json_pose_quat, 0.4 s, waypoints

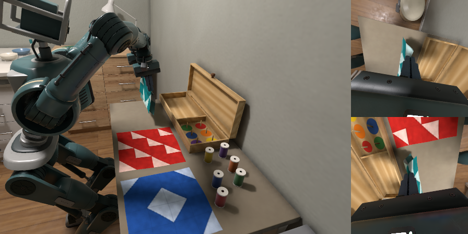R 415 12 985, 16 0 -99, -99 -2 -16, 2. L 409 201 986, 17 0 -98, 98 1 17, 2. Base. Camera 249 -860 1354, 28 82 -51, 95 -29 5
{"right": {"position": [0.415, 0.012, 0.985], "rotation": [0.059, -0.712, 0.698, -0.058], "gripper": 0.002}, "left": {"position": [0.409, 0.201, 0.986], "rotation": [0.061, 0.701, 0.707, 0.063], "gripper": 0.002}, "base": [0.000, 0.000, 0.000]}

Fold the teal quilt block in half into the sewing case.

{"right": {"position": [0.460, 0.011, 0.984], "rotation": [0.100, -0.710, 0.691, -0.097], "gripper": 0.000}, "left": {"position": [0.453, 0.200, 0.985], "rotation": [0.097, 0.697, 0.703, 0.100], "gripper": 0.000}}
